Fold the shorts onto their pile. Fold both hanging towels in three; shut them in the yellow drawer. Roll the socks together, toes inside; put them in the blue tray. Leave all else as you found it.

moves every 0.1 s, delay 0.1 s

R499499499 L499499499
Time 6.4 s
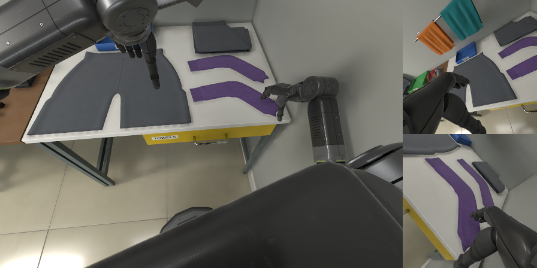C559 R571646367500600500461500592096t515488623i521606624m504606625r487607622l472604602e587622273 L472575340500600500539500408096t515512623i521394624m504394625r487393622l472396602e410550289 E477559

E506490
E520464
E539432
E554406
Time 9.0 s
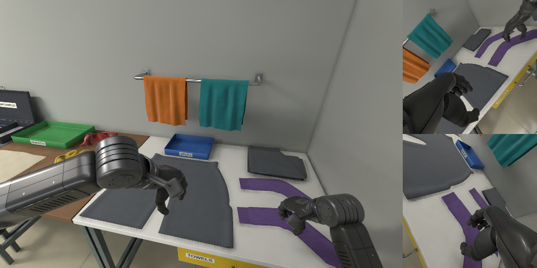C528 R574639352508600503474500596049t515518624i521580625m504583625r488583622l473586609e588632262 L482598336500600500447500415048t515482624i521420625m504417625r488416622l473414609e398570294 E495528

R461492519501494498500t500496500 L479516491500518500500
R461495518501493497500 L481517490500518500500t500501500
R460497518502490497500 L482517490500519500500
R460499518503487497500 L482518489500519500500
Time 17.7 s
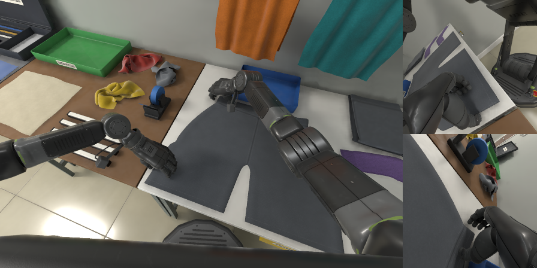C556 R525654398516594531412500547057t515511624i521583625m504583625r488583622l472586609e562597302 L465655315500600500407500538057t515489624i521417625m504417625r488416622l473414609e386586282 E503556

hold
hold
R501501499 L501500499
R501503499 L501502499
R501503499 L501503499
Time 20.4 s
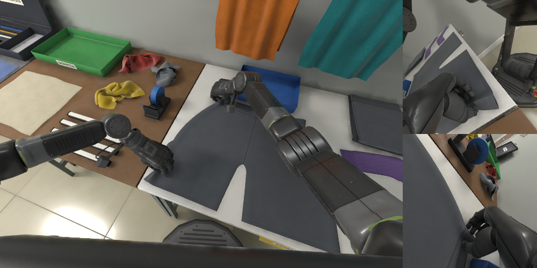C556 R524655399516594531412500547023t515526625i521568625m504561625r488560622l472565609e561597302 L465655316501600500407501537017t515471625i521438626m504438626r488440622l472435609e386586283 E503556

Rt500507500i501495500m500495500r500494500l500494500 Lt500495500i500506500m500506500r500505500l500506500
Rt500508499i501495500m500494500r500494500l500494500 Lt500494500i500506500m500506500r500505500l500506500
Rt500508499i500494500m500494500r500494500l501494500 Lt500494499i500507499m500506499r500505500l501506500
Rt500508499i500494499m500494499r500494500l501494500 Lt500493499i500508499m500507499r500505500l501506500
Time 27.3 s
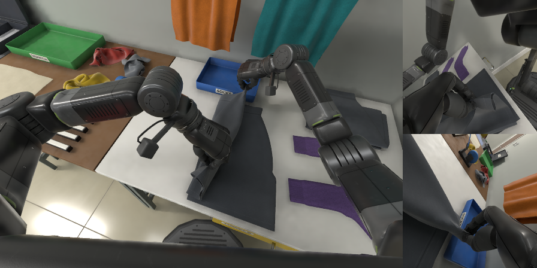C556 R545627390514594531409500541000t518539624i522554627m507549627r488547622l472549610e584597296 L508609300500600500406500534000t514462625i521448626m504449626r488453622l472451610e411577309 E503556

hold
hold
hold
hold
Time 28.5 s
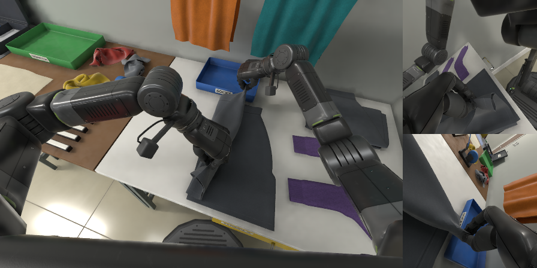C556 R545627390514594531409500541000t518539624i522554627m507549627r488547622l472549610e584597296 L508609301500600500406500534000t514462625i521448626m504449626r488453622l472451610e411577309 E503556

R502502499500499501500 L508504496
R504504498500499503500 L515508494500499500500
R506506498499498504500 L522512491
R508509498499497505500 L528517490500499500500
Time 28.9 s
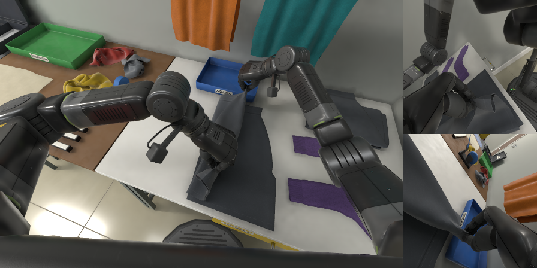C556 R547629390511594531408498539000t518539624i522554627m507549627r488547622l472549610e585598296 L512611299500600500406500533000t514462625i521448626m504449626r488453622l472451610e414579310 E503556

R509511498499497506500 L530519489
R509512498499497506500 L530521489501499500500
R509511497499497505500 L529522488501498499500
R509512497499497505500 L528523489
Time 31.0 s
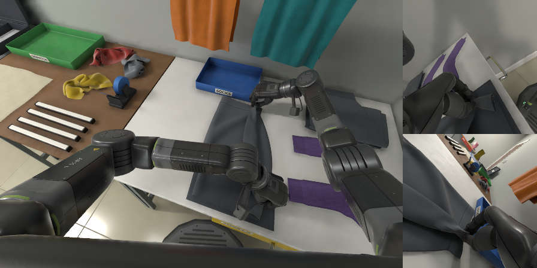C556 R559648386487596526407479529000t518539624i522554627m507549627r488547622l472549610e586600293 L549647286500600500404500527000t514462625i521448626m504449626r488453622l472451610e449601305 E503556

hold
R501500499 L499502498
R502502499 L500505496
R502503498 L500507496
R501503498 L500506497
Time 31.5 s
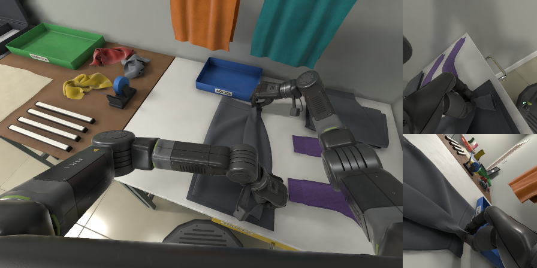C556 R559649386487596526407479529000t518539624i522554627m507549627r488547622l472549610e586600294 L549649285500600500404500527000t514462625i521448626m504449626r488453622l472451610e450602304 E503556

R501502498 L499504498
hold
L499499499
hold
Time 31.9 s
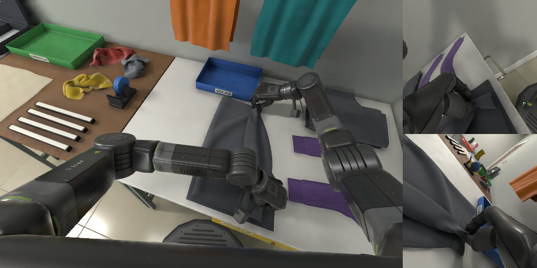C556 R560650386487596526407479529000t518539624i522554627m507549627r488547622l472549610e586600293 L550651285500600500404500527000t514462625i521448626m504449626r488453622l472451610e450603303 E503556

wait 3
R499498498
hold
hold
R499499499
hold
Rt501530485i498481492m498490494r499503500l499503501 Lt505469485i498517492m500506496r499496500l499497501
Rt498507496i499501499m497507499r499515502l497514503 Lt502492496i500496500m499489500r499485502l497486503
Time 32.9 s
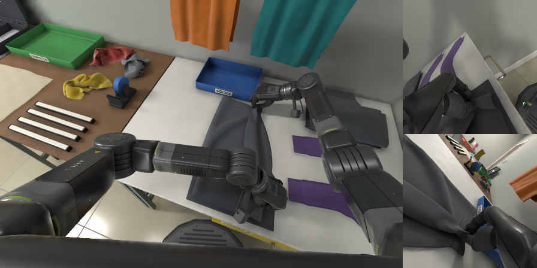C556 R560650386487596526407479529000t518539624i522554627m507549627r488547622l472549610e586600293 L550650285500600500404500527000t514462625i521448626m504449626r488453622l472451610e450603304 E503556

Rt497478501i501520501m499529501r498532501l499528502 Lt500521501i500475501m500474501r498468501l499470501
Rt497468500i501529499m499537501r500530500l501528500 Lt500533501i497467500m500472501r500467500l502471500
Rt498467500i502526498m499527498r501518498l503523497 Lt500533501i498477499m501480500r501478498l503478497
Rt499484499m499512498r502511498 Lt500516499i498487498m500487499r502490498
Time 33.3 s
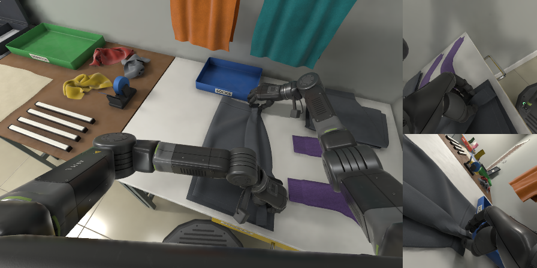C556 R560650386487596526407479529034t516523625i520571627m505574628r486575623l470575612e586600293 L550651285500600500404500527034t515476625i523427627m504427626r486424623l470423612e450603304 E503556

Ri501505499l501507498 Lr501496499l502497499
Rm500501500 Ll501499499
Lm500499500
Rt500501500
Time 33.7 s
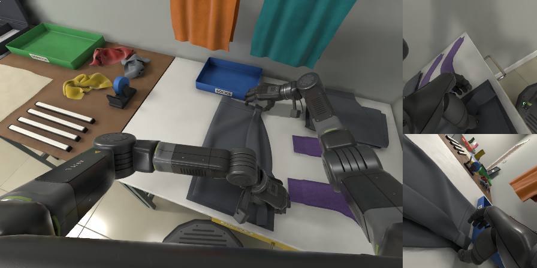C556 R560650386487596526407479529064t515507624i521586625m504586626r488585621l472588609e586600293 L550650285500600500404500527063t515492624i521414625m504414625r487414622l474417611e450603304 E503556

Ll499498499
Ll499497499
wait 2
Ll499495499
Ll499494499
Ll500497499
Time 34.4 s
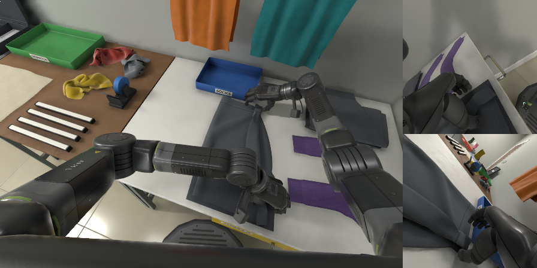C556 R560650386487596526407479529063t515508624i521586625m504586625r488586621l472588609e586600293 L550650285500600500404500527063t515493624i521414625m504414625r487414622l474419611e450603304 E503556

Ll500498499
Ll499496499
Ll499496499
hold
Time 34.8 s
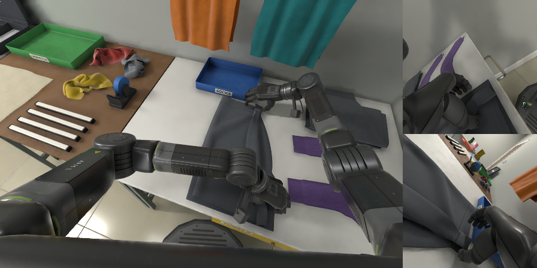C556 R560650386487596526407479529063t515508624i521586625m504586625r488586621l472588609e586600293 L549650285500600500404500527063t515493624i521414625m504414625r487414622l473414610e450603304 E503556

R500497499 L500498499
R502494498 L502495498
R506489497 L507489496
R510484495 L512484494
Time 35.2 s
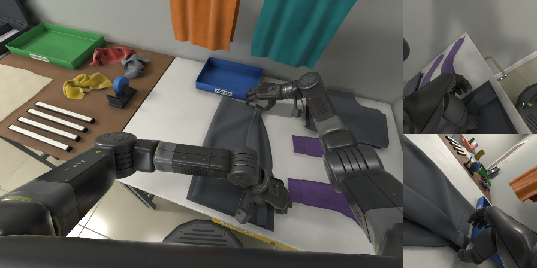C556 R561649385487596526407479529063t515508624i521586625m504586625r488586621l472588609e586600293 L550649284500600500404500527063t515493624i521414625m504414625r487414622l473412609e450603304 E503556

R516480491 L519479493
R521477487 L526477493
R522477484 L526476495
R520479482499500499500 L517478499
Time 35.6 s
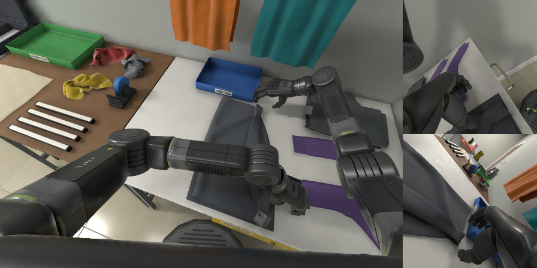C556 R568640381487596527407479529063t515508624i521586625m504586625r488586621l472588609e593600289 L560641282500600500404500527063t515493624i521414625m504414625r487414622l473412609e459600304 E503556

R516482480498502498500 L505479504i500501500
R513482479497503498500 L493479510500499500500e496484512
R511483477497504498500 L483479515e486475519
R511484476497504498500 L477480519e478476519
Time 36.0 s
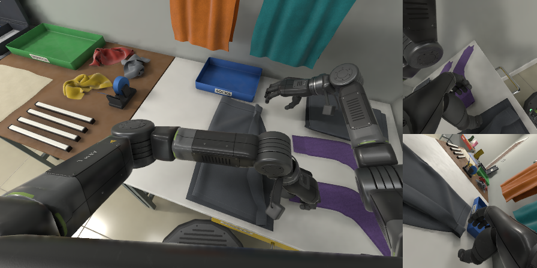C556 R575633373490597524407483533063t515508624i521586625m504586625r488586621l472588609e601601282 L561632285500600500404500526063t515493624i521415625m504414626r487414622l473412609e463595307 E503556

R510485474497504498500 L472481521
R508486474497504498500 L469482523
R506487474497504498500 L467484524
R505489474497504498500 L467487525500499500500
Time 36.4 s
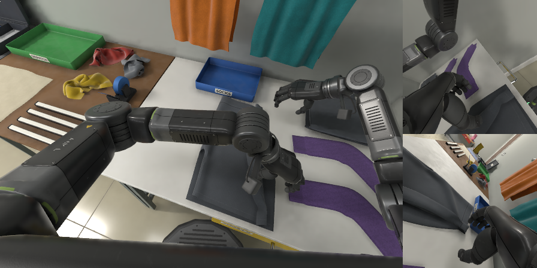C556 R580627362495598521409487539063t515508624i521586625m504586625r488586621l472588609e608602273 L549624295500600500404500526063t515493624i521415625m504414626r487414622l473412609e451587314 E503556

R504492476497504498500 L468490524
R503495478496504499500 L470494524
R502497479497503499500 L472497523e475500497
R502499480497502499500 L473499523500499501500e476502496
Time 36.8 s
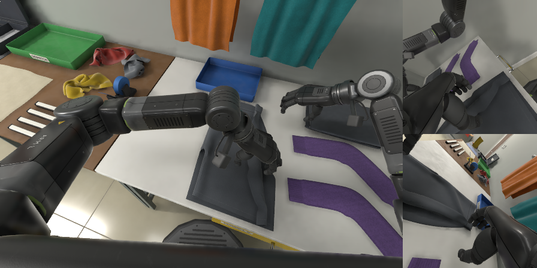C556 R582625352498599516411491545063t515508624i521586625m504586625r488586621l472588609e614602265 L536621305501600500403501525063t515493624i521415625m504414626r487414622l473412609e438584315 E503556

R502499481497501500500 L473499521500498501500
R501499481497501500500 L474499522500498500500
R501499481497501500500 L474499522
R501499482497501500500 L473500523500499500500
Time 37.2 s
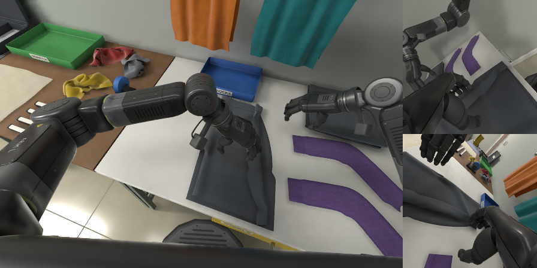C556 R583625344499599513412493547063t515508624i521586625m504586625r488586621l472588609e617601258 L525621315500600500403500523063t515493624i521415625m504414626r487414622l473412609e427584313 E503556

R501499482497501500500 L474500523500498500500
R500499482497501500500 L474501523
R500499483497501500500 L474501523500499500500
R500499483497501500500 L473502524500498501500
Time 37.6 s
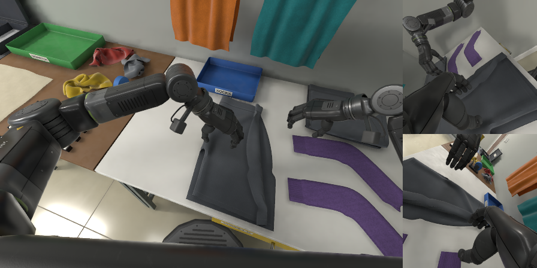C556 R584625336499600508413495549063t515508624i521586625m504586625r488586621l472588609e620600252 L514621325501600500402501521063t515493624i521415625m504414626r487414622l473412609e418583311 E503556

R499500484498501500500 L473502523
R498500484497501500500 L473503523500499500500
R498500485497501499500 L473504524500499500500
R497500485497501499500 L472504525500498500500
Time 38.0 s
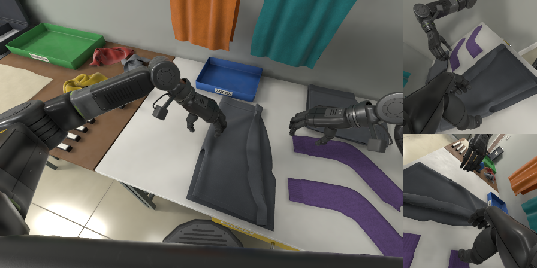C556 R584625330500600504414497551063t515508624i521586625m504586625r488586621l472588609e622599247 L503623336500600500402500519063t515493624i521415625m504414626r487414622l473412609e412582309 E503556

R496500487498501500500 L474505523
R497500488498501500500 L477505521501499500500
R497500491498501500500 L482504516501499500500e495496499
R498500494 L488502510
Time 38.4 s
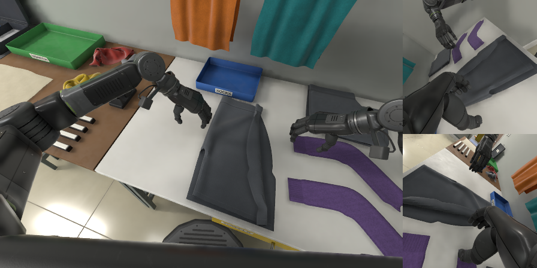C556 R583626324500600501415499552063t515508624i521586625m504586625r488586621l472588609e624598243 L493625346500600500402500517063t515493624i521415625m504414626r487414622l473412609e409581307 E503556

R498500496499501500500 L493501505
L497500502
hold
hold
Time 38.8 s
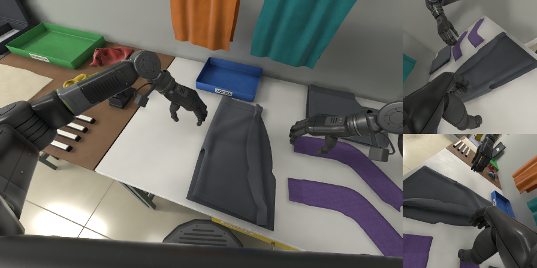C556 R583626323500600500415500553063t515508624i521586625m504586625r488586621l472588609e624598242 L490626348500600500401500517063t515493624i521415625m504414626r487414622l473412609e408581307 E503556

R495499500500501500500t500498500i500502500m500502500r500502500l500502500
R489499500500504500500t500492500i500507500m500507500r500508500l501505499
R479500501500508500500t500487500i500513500m500513500r500512500l500510496
R471503501500511500500t501484500i500513501m500516500r500515500l501510496
R465505501500514500500t501487499i500510500m500513500r500514500
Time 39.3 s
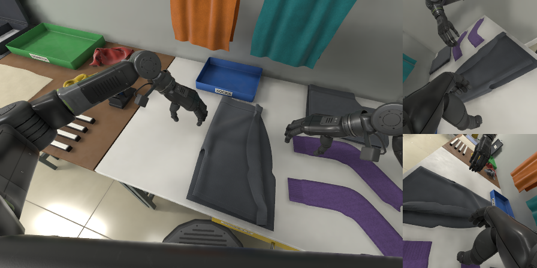C556 R578626323500600500418500558077t514501624i521593625m504593626r488593622l473593608e623599242 L490626348500600500401500517063t515493624i521415625m504414626r487414622l473412609e407581307 E503556

R462506501500517500500i500507499l499508496
R462506501501517500500
R464507502501517500500
R467509501500518500500
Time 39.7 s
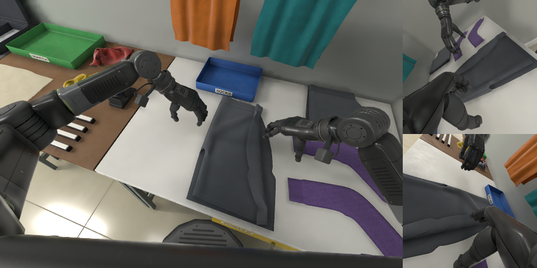C556 R563629324500600500434500575096t515488623i521605624m504606626r488607622l472604603e616607244 L491626348500600500401500517063t515493624i521415625m504414626r487414622l473412609e408581307 E503556

R470510501500518500500
R474511501500517500500
R476511501501517500500
R478512501501517499500
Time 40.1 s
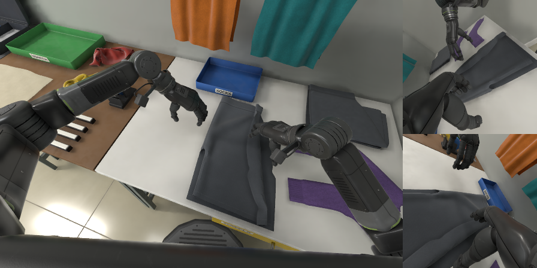C556 R550634325500600500456500590096t515488623i521605624m504606626r488607622l472605602e605616247 L491626348500600500401500517063t515493624i521415625m504414626r487414622l473412609e408581307 E503556

R479513501500517499500
R481515501500517500500
R483517501501518500500
R486519500501517500500
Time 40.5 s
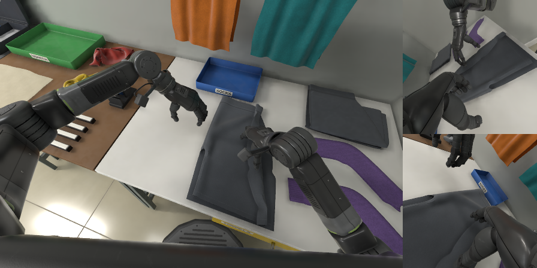C556 R541640326500600500480500598096t515488623i521605624m504606626r488607622l472605602e592624247 L491626348500600500401500517063t515493624i521415625m504414626r487414622l473412609e408581307 E503556

R489521500501516500500
R495521499501512500500
R499520499501508500500
R501516499
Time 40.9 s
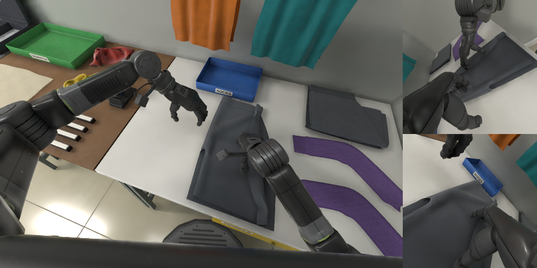C556 R537649326500600501503499600096t515488623i521605624m504606626r488607622l472605602e581629243 L491626348500600500401500517063t515493624i521415625m504414626r487414622l473412609e408581307 E503556

R501511499
hold
R501501499
hold
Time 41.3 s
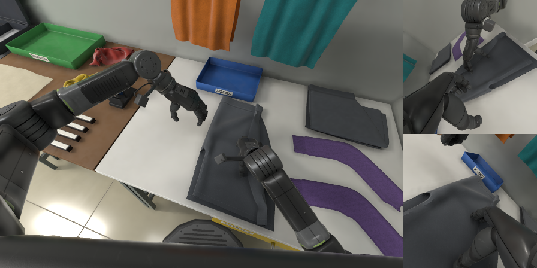C556 R537654326500600502506499600096t515488623i521605624m504606626r488607622l472605602e581629240 L491626348500600500401500517063t515493624i521415625m504414626r487414622l473412609e408581307 E503556

hold
hold
hold
R501499500
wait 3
R502499500
R505499499
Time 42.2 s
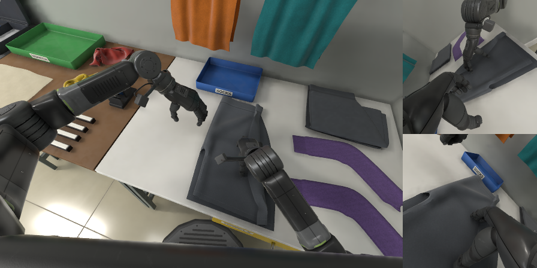C556 R537654326500600502506498600096t515488623i521605624m504606626r488607622l472605602e581629240 L491626348500600500401500517063t515493624i521415625m504414626r487414622l473412609e408581307 E503556

R510500498
R514500497
R518500496
R520500496
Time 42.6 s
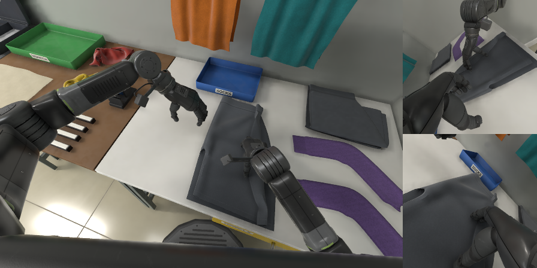C556 R542654326500600502506498600096t515488623i521605624m504606626r488607622l472605602e584628238 L491626348500600500401500517063t515493624i521415625m504414626r487414622l473412609e408581307 E503556

R520500496
R519499496
R519499497
R518500497
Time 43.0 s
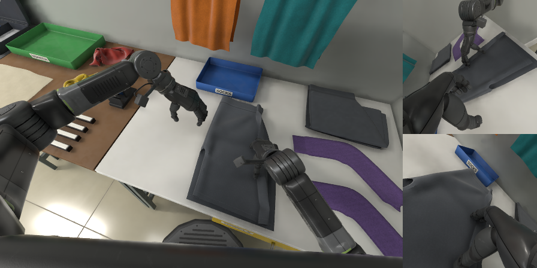C556 R550654324500600502506498600096t516488623i521605624m504606625r488607622l472605602e590626235 L491626348500600500401500517063t515493624i521415625m504414626r487414622l473412609e408581307 E503556

R518500497
R518500497
R518499497
R517499497t499500500
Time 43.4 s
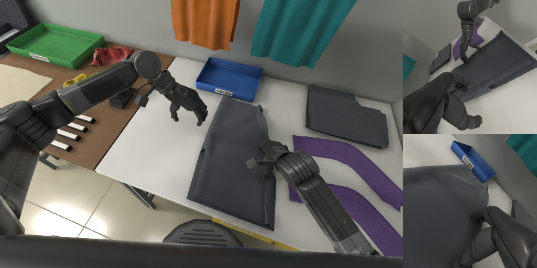C556 R558654323500600502506498600096t516488623i521605624m504606625r488607622l472605602e596623232 L491626348500600500401500517063t515493624i521415625m504414626r487414622l473412609e408581307 E503556

R516500497m500501500
R516500497
R516499498
R515500498
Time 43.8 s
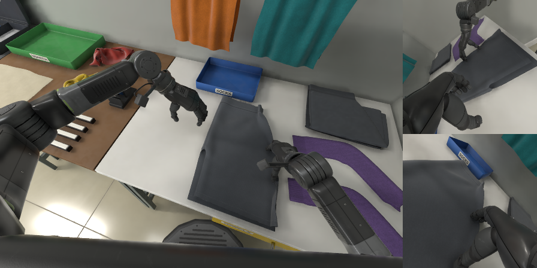C556 R565654322500600502506498600096t516488623i521605624m504607626r488607622l472605602e601620229 L491626348500600500401500517063t515493624i521415625m504414626r487414622l473412609e408581307 E503556

R515500497t499500500
R514499498
R514498498
R514498498
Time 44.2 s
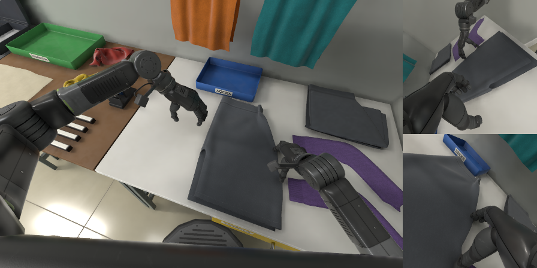C556 R571654321500600502506498600096t515487623i521605624m504607626r488607622l472605602e605617226 L491626348500600500401500517063t515493624i521415625m504414626r487414622l473412609e408581307 E503556

R514494498
R513489498
R511485499
R509484499
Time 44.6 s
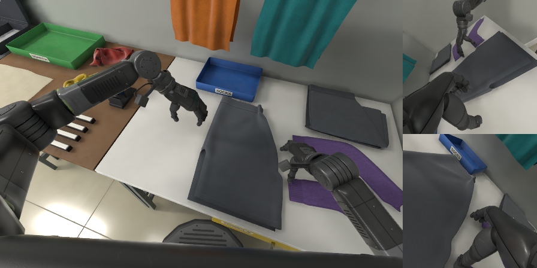C556 R577651320500600502506498600096t515487623i521605624m504607626r488607622l472605602e609613225 L491626348500600500401500517063t515493624i521415625m504414626r487414622l473412609e408581307 E503556

R506484500499500499500
R505484500
R504484501
R504483500
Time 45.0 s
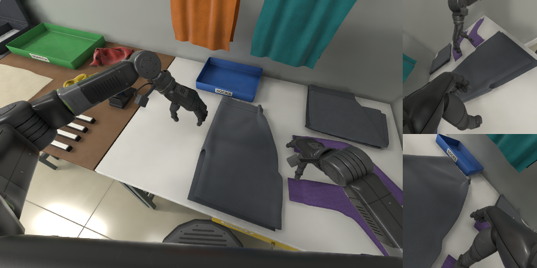C556 R580645320500600501506499600096t515487623i521605624m504607626r488607622l472605602e613610226 L491626348500600500401500517063t515493624i521415625m504414626r487414622l473412609e408581307 E503556

R503481500
R502481501
R501483501499500500500
R501485501
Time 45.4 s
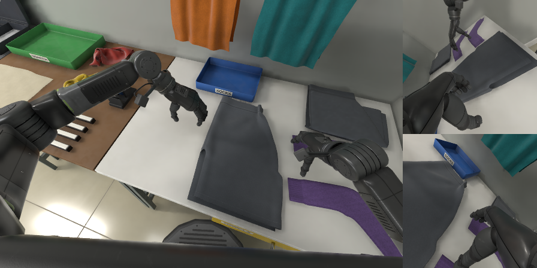C556 R582637321500600501506499600096t515487623i521605624m504607626r488607622l472605602e616608228 L491626348500600500401500517063t515493624i521415625m504414626r487414622l473412609e408581307 E503556

R501489500
R500493499
R499496500
R499497500
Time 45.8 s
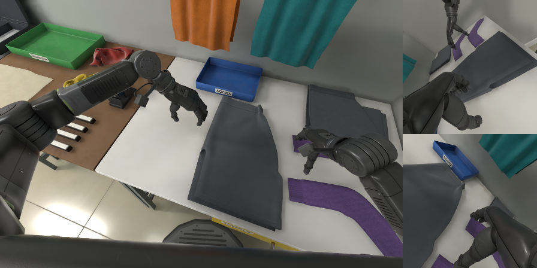C556 R582634321500600500506500600096t515487623i521605624m504607626r488607622l472605602e617607230 L491626348500600500401500517063t515493624i521415625m504414626r487414622l473412609e408581307 E503556

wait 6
R499499500
hold
hold
R498499500t500503501i500497501m500497500r500497500l500498501 L500499499500498500500i500499500m500499500r500499500l500499500
R497499500500501500500t500508502i500492501m500491500r500491500l501494503 L502499499500496500500
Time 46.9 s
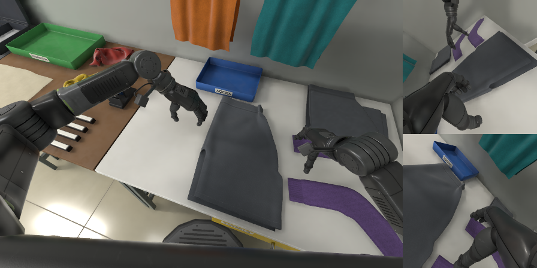C556 R582633321500600500506500600096t515487623i521605624m504607626r488607622l472605602e617607230 L491626348500600500401500517063t515493624i521415625m504414626r487414622l473412609e408581307 E503556

R495500501t500512502i500488501m500488500r500488500l501492504 L505500500500492500500
R494500501t500512501m500489500r500488500 L507501500500488500500
R493500502500501500500t500510500i500495499m500488500r500489500l500495502 L509502499500485500500
R492501503500502500500t500508499i500494499m500495500r500495500l500494503 L510502499500484500500
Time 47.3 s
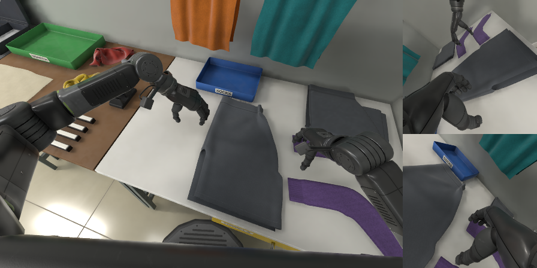C556 R580634321500600500507500600079t515499625i521592627m504595625r488595622l473597606e616608232 L493626348500600500400500506064t515493624i521414625m504413625r487413622l472411609e407581306 E503556

R492502503t500502500i500498500m500495500r500496500l500493503 L511503499500483499500
R492503503500501500500t500502500i500498500l500495502 L511505499500483499500
R491503503500501500500t500503500m500499500 L510506500500482500500
R491503503500502500500t501515499i500494500m500497499 L510507500500483500500
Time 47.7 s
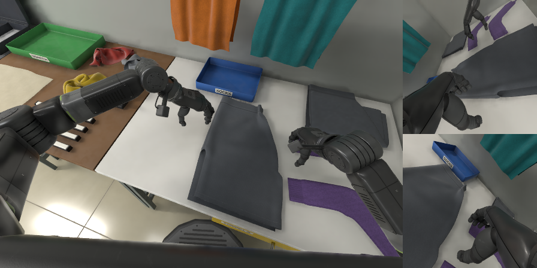C556 R577635323500600500509500600068t515505625i521589626m504587626r488588622l472590609e614610234 L497628348500600500402500481064t515493624i521414625m504413625r487413622l472411609e407583306 E503556

R491504503t500500499i500498500m500499500 L510508499500483500500
R492505504500501500500t500508500i500496500m500497500 L510508499500483500500
R492505503500501500500t500493500i500501499m500501500l499503499 L510508499501483500500
R492505503501502500500t500495500 L510509499501483500500e509508500
